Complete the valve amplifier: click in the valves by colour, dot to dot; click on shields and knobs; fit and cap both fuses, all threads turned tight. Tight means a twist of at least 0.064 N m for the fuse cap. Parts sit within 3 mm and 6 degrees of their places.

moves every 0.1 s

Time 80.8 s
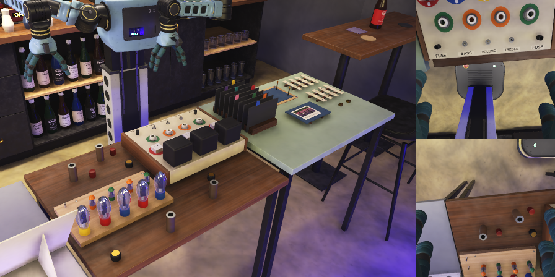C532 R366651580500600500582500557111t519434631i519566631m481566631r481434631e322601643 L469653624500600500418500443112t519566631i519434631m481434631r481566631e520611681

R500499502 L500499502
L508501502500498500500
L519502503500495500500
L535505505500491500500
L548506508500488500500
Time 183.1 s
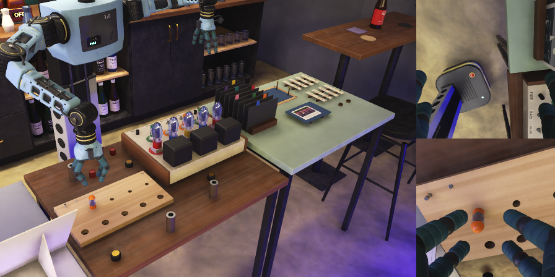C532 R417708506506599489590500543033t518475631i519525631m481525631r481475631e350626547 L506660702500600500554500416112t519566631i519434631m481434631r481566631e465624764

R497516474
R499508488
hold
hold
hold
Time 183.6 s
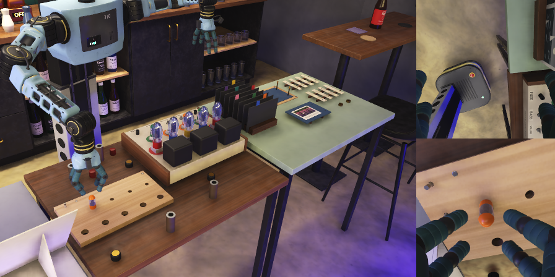C532 R417711501506599488590500543033t518475631i519525631m481525631r481475631e354629547 L506660702500600500554500416112t519566631i519434631m481434631r481566631e465624765

hold
R503503493
R505507487
R507515484
R507522486
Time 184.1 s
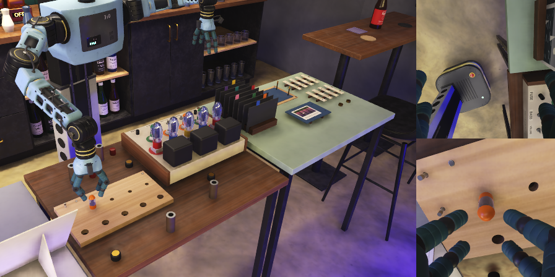C532 R419715497506599488590500543033t518475631i519525631m481525631r481475631e359631548 L506660702500600500554500416112t519566631i519434631m481434631r481566631e465624764

R504525491
R501522495499501499500
R500513499
R499506500
hold
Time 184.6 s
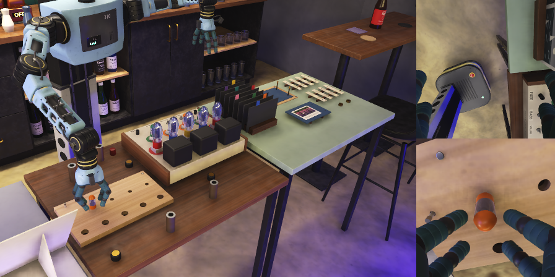C532 R420721495506599487591500542033t518475631i519525631m481525631r481475631e364636549 L506660702500600500554500416112t519566631i519434631m481434631r481566631e465624765

hold
hold
R499500502t500511500i500489500m500489500r500512500
hold
R498501502t500511500i500489500m500488500r500512500
Rt500503499i500495498m500494498r500506498
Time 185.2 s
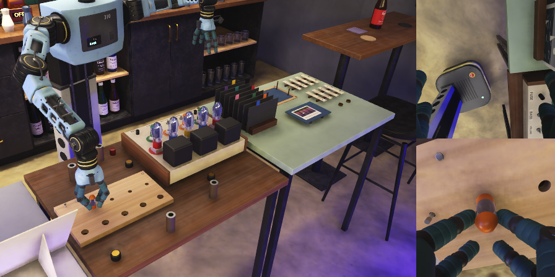C532 R420722495506599487591500542017t518484631i519517631m481514631r481486631e364636549 L506660702500600500554500416112t519566631i519434631m481434631r481566631e465624765

R499500501t500515492i500476488m500478488r500523488
R499498501t500527483i500460472m500464473r500536473
R499488500t500532478i500454463m500462467r500538466
R500477503t500530480m500467471r500533470
R503463515500499500500t500529483i500455466m500468475r500532474e484476496
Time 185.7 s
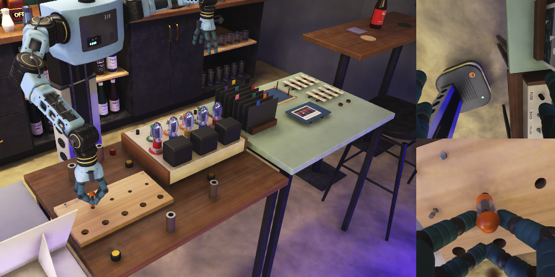C532 R420718495506599487591500542013t518487629i519516630m481505626r481496626e363634549 L506660702500600500554500416112t519566631i519434631m481434631r481566631e465624765

R507454530t500523488i500461474m500474482r500526481
R514451544501498500500t500520491i500465479m500478486r500521486
R520453553501497500500t500523488i500461474m500474482r500526481
R526457557501496501500t500527485i500458470m500470478r500529477
R529460559500495501500t500530482i500455464m500467473r500533472
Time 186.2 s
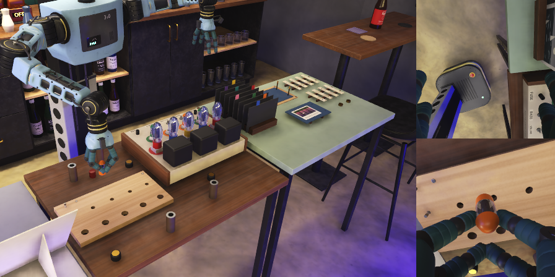C532 R427698515507599487589500546013t518486629i519516630m481505626r481496626e354624547 L505660702500600500554500416112t519566631i519434631m481434631r481566631e465624764

R532463560500495500500t501531481i500454462m500466471r500534470e510482501
R534466562501495500500
R535469562501495500500
R536472563501495500500
R537475564501495500500e533487505
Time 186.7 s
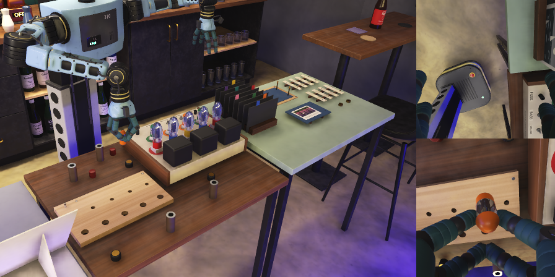C532 R441685541507599487585500552013t519487629i519516630m481505626r481496626e360617548 L506660702500600500554500416112t519566631i519434631m481434631r481566631e465624764

R538478564501495500500e538485508
R538482565501495500500e542486511
R538486565501495500500e545489514
R539491565501495500500e548493517
R539496565501495500500e550496521
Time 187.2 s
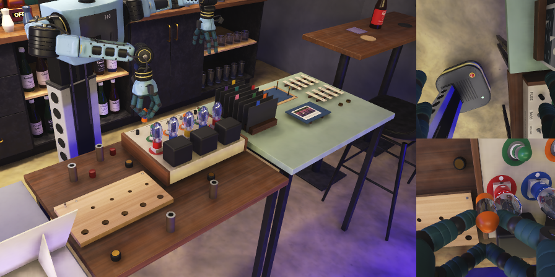C532 R455679566508599488582501558013t519487629i519516630m481505626r481496626e378612554 L506660702500600500554500416112t519566631i519434631m481434631r481566631e465624764

R539506564500495499500e551502524
R538515562500495499500e552508528
R535528558501495499500e548514529
R530538551501495499500e543520529
R522542539e533523524
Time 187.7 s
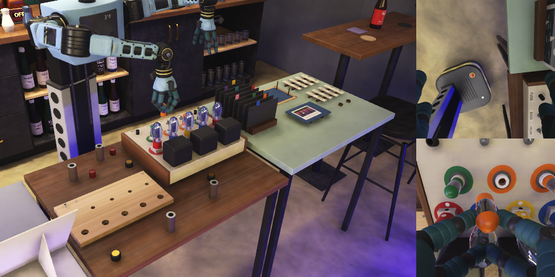C532 R470686593508599489577501563013t519487629i519516630m481505626r481496626e398615566 L506660703500600500554500416112t519566631i519434631m481434631r481566631e465624764

R514540526e525523519
R507527513e512515510
R502514505
hold
Rt499526486i501458469m500471478r500529477
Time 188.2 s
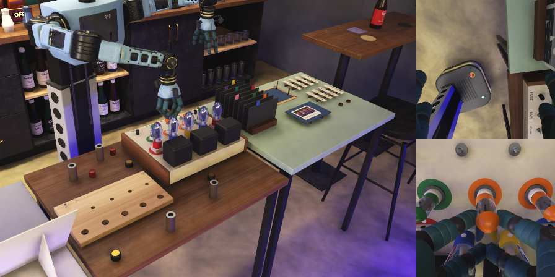C532 R474697600509599489576500564013t519487629i519516630m481505626r481496626e404620571 L506660702500600500554500416112t519566631i519434631m481434631r481566631e465624764

Rt499521490i501464477m500477485r500523484
Rt499515494i501471484m500484491r500516491
Rt500513495i501474487m500487493r500513493
Ri501474487m500487493
R498500499
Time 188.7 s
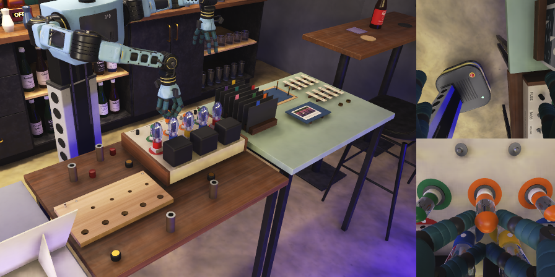C532 R474697600509599489576500565014t518486630i519516630m481506627r481495627e404621571 L506660702500600500554500416112t519566631i519434631m481434631r481566631e465624764

hold
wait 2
R502505494502500499500
R504512489504500499500
R504517490504500499500
R502519494
